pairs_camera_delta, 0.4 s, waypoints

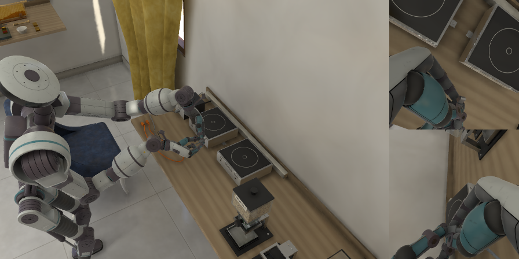R 30 65 1885, 83 -41 39, 54 78 -32, 1, tips 21 43 153, 24 74 155, 9 55 79. L 41 42 1890, 22 94 -26, -22 -21 -95, 1, tips 22 -43 153, 24 -72 154, 9 -56 78. Base. Camera 1561, 0 -72 -70

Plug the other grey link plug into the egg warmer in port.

R: position x=+0 y=+0 z=+0 rotation rx=+0.0 ry=+0.0 rz=-0.1 grip=-1 thumb thumb_x=+4 thumb_y=+30 thumb_z=-13 index index_x=+7 index_y=-34 index_z=-15 middle middle_x=+0 middle_y=+0 middle_z=+0 | L: position x=-1 y=-5 z=+1 grip=+1 thumb thumb_x=+0 thumb_y=+1 thumb_z=+0 index index_x=+0 index_y=-1 index_z=+0 middle middle_x=+0 middle_y=+0 middle_z=+0 | base forward=+0 left=+0 turn_left=+0.0
